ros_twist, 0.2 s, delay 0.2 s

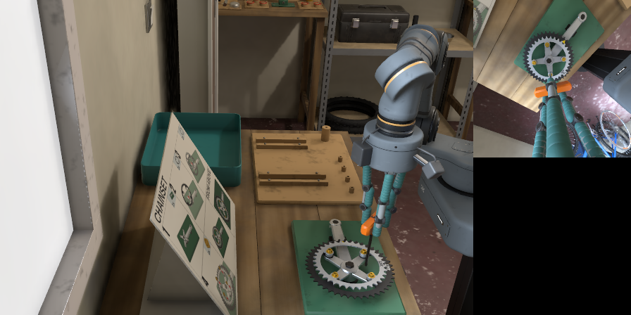R 363 275 185, 1 0 -100, -15 -99 -1, 27. Base. Camera 652 1112 799, -2 -87 -49, -100 1 2

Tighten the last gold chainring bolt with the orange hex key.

twist: {linear: {x: 0.051, y: -0.056, z: 0.004}, angular: {x: -0.02, y: 0.02, z: 2.07}}
gripper: {position: 0.000}
cmd_vel: {linear: {x: 0.000, y: 0.000}, angular: {z: 0.00}}
